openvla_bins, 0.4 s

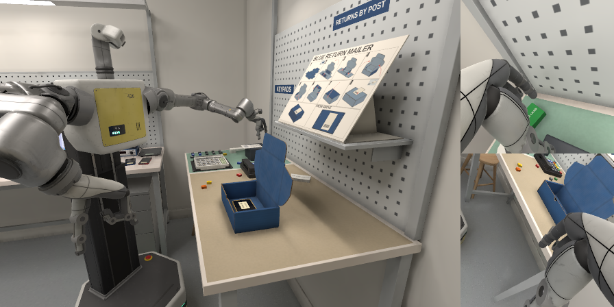R -252 161 487, 2 96 27, 60 -23 77, 67, tips 9 -6 134, 16 107 135, 7 47 80, -11 43 72. L 204 -115 1466, 25 94 25, -52 35 -78, 51, tips 11 -5 134, 16 -97 136, 7 -47 80, -11 -43 72. Base. Camera 425, -2 -96 -28

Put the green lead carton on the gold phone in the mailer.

128 128 128 128 128 128 164 128 128 128 128 128 128 128 128 128 128 128 128 125 129 188 112 75 108 125 128 128 128 128 128 128 128 128 128 128 128 128 128 128 128
